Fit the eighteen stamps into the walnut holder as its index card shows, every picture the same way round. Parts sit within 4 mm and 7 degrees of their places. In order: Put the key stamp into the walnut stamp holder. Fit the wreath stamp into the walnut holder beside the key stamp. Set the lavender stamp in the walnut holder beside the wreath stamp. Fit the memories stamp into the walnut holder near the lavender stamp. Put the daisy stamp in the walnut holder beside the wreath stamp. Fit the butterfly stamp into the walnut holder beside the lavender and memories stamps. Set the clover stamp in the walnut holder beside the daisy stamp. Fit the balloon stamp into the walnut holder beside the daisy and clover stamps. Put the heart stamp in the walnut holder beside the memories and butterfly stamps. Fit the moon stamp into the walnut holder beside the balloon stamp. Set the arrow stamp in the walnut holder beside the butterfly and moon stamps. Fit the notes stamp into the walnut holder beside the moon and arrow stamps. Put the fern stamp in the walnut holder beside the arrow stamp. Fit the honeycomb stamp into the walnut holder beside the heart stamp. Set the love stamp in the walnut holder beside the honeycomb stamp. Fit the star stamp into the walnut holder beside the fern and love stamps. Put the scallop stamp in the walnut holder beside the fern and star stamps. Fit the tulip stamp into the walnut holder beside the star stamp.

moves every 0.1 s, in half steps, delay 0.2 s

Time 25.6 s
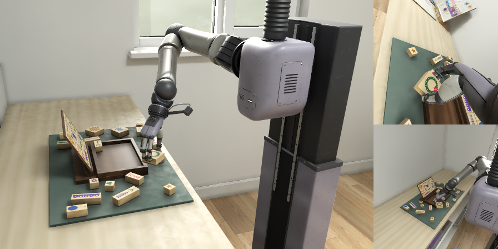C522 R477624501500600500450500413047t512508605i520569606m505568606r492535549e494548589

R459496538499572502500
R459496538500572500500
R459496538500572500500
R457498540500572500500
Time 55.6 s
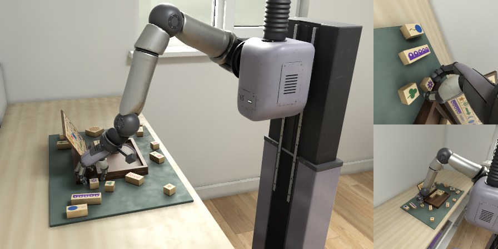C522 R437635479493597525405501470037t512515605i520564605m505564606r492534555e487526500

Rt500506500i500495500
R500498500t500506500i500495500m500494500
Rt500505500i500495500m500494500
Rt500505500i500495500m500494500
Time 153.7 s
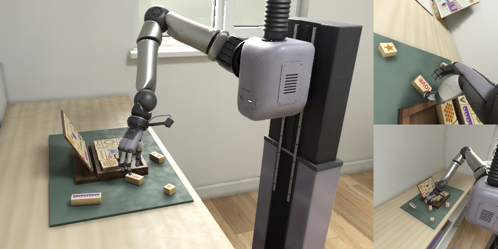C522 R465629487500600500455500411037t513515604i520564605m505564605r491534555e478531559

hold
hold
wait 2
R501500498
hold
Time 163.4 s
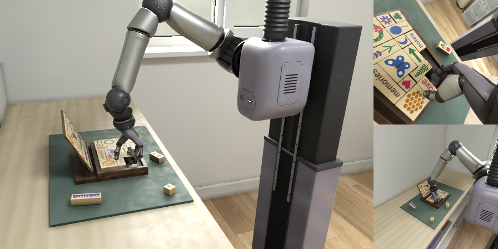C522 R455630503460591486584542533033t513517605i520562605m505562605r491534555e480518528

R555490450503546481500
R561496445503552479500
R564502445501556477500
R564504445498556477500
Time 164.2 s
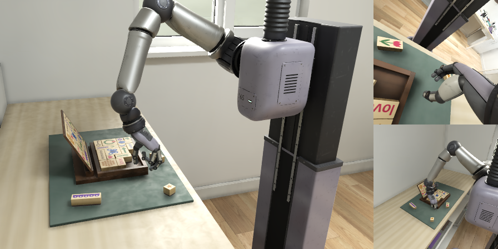C522 R474627488478598505596522483036t513515605i520564605m505564605r491534555e481518524

R560506449489552482500
R554508457489546485500
R544508464491538489500
R531510477492526491500
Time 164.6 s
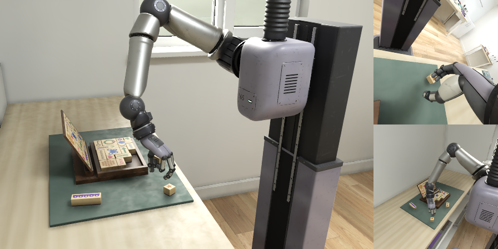C522 R486628479493600505586508450036t513515605i520564605m505564605r491534555e478522526

R519510485494516495500
R509508492497508497500
hold
hold
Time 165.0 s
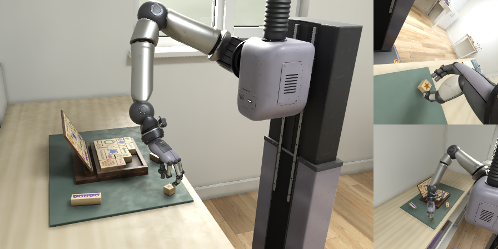C522 R492630474500600501576501435036t513515605i520564605m505564605r491534555e476526528

hold
R503510500
R503518500
R501524498
R500524500
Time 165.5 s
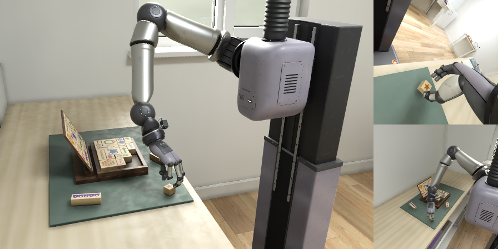C522 R492631473500600500575500434036t513515605i520564605m505564605r491534555e476527529

R500518500e497512492
Rt500505500i500496500m500495500
R501502498t500506500
Ri500496500m500495500
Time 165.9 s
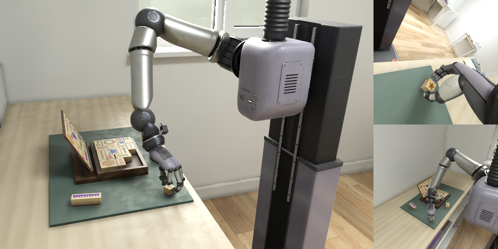C522 R492635473500600500575500434036t513515605i520564605m505564605r491534555e474530528

Rt500505500i500496500m500494500
Rt500505500i500496500m500494500
Ri500496500m500494500
Rt500500499i500496500m500500499
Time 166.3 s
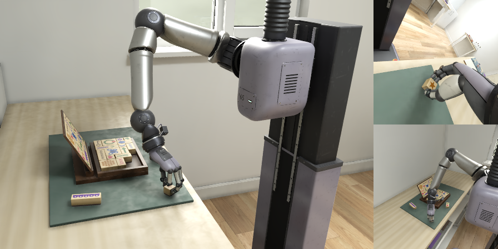C522 R492636473500600500575500434025t513521605i520559605m505558606r491534555e475530527

Rt500503499i500499500m500497499
Rt500509498i499499499m500496498r500500498
hold
Rr500500497
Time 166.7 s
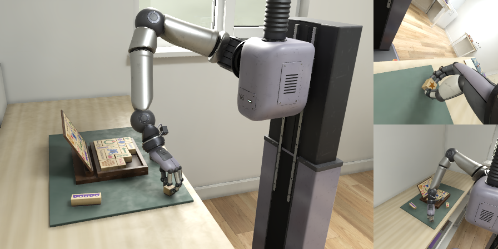C522 R492636473500600500575500434023t513521605i520556605m505556606r491534555e475530527

Rt500507499i500498500
R501496498i500497500r500500498
R501484498r500500498
R502470501
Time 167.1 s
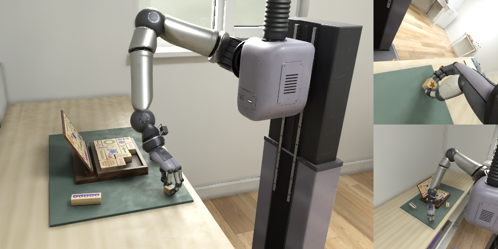C522 R492636473500600500575500434022t513523605i519557605m505556606r491534552e475530527

R496456505498508499500
R489450512497520497500t500507498r500501498
R476458524494540495500
R466472536491556492500
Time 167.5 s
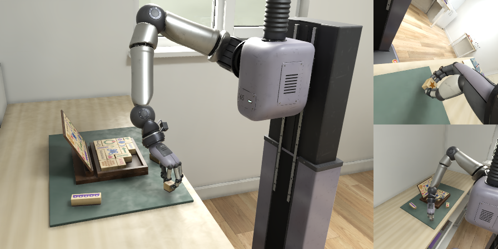C522 R492631474500600500574500433022t513523605i520557605m505556606r491534551e476527529

R459486544487566491500
R458496545485570492500
R458502545484570494500
R458504545486570495500
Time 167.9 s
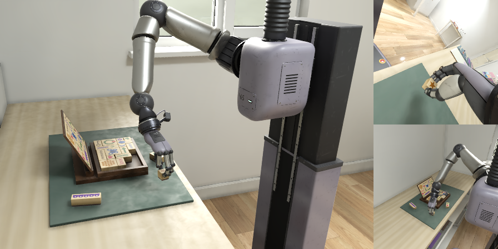C522 R487626479503600494550493414021t513523605i520557605m505556606r491535549e477525545

R461504545486572498500
R462502544484572500500
R465500543485572502500
R467496540485572502500
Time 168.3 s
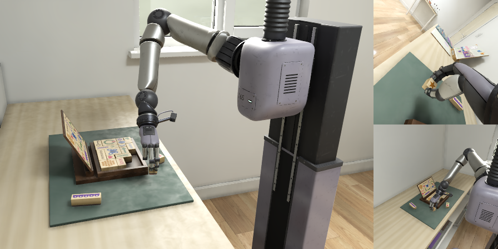C522 R479626487501599483508483402021t513523605i520557605m505556606r491535549e481535569

R469494539486574504500
R469492542486574507500
R467490543486574509500
R467488540488574511500
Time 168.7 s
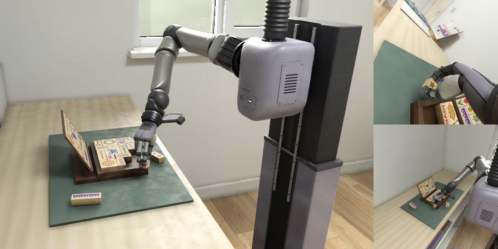C522 R472626494491596475465473410021t513523605i520557605m505556606r491535549e493550588

R471486536489574512500
R472486532489572512500
R475490529491564513500
R479496524494554510500
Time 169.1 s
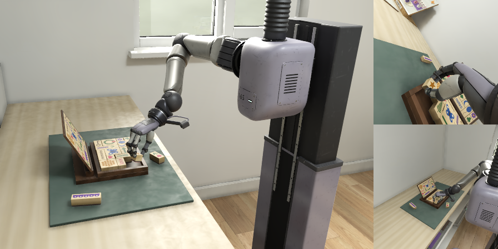C522 R466624502474594476431465437021t513523605i520557605m505556606r491535549e500556593

R486502517496538507500
R492504509499524504500
R496504505500512503500
hold
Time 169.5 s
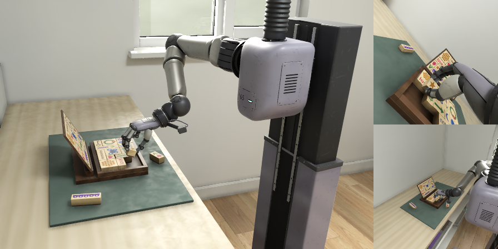C522 R461623507461590483416457466021t513523605i520557605m505556606r491535549e493556588

hold
hold
R503504500502498501500
R502508501503496503500e505506504
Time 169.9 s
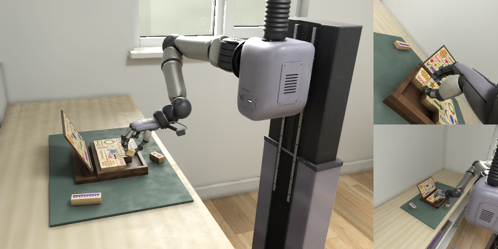C522 R461624508459590485415456470021t513523605i520557605m505556606r491535549e491557586

R502514501e502506504
R500518500e498510499
R501524498e491510489
R501526498e488508487
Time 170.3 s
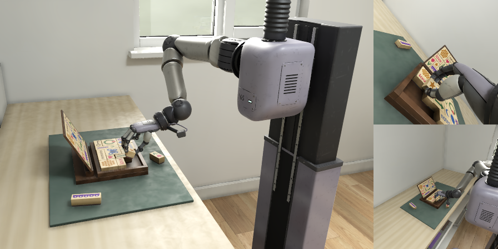C522 R461625508458590486416456468021t513523605i520557605m505556606r491535549e491557586

R503524497500498500500
R501520498
R499514502
R497508503
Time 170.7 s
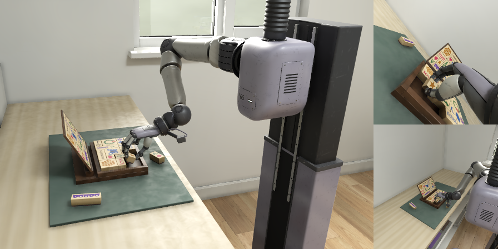C522 R461630508458590485416456468021t513523605i520557605m505556606r491535549e489559584

R497502503
hold
hold
hold
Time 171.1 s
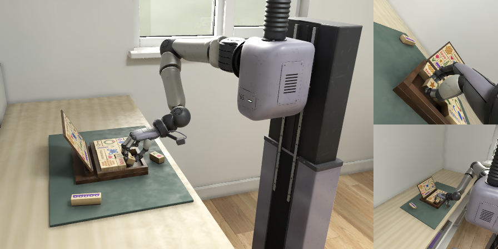C522 R460632509458590485416456468021t513523605i520557605m505556606r491535549e489559584

R501500498t500503499i500499499m500498499
Rt501500500i500499500m500499500
Rt500499500i500502500m500502500
Rt500498500i500503500m500503500
Rt500496500i500505500m500504500
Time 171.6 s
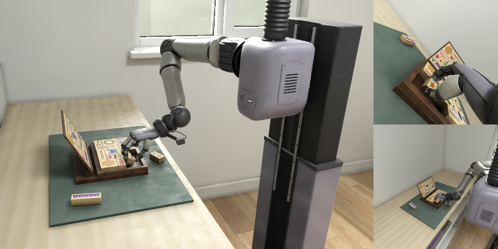C522 R460632509458590485416456468022t513522605i520557605m506556606r491535549e489559584

Rt500495500m500505500r500500502
Ri500502500r500499504
Rt500498500m500502500r500499505
Rr500499504
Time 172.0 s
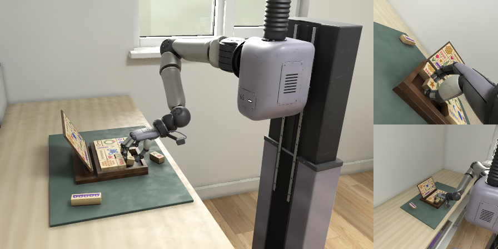C522 R461632509458590485416456468030t513518605i520561605m506561606r491535549e489559584

Rr500500503
R501490498
R501478498
R498464493501496498500
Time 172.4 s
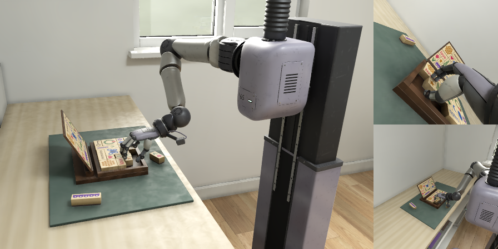C522 R460632509458590485416456468033t513517605i520562605m506563606r491534554e489559584

R492454485504488495500
R484456467505474491500t500498500i500502500m500502499
R474470448506460487500
R466486433508448485500m500501500
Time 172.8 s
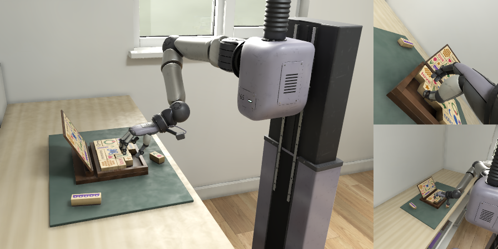C522 R460626508460590485417457465033t513516605i520562605m506563606r491534555e492557587

R462500425510442485500
R459506422513438485500
R461508420513438485500
R461508420515438486500
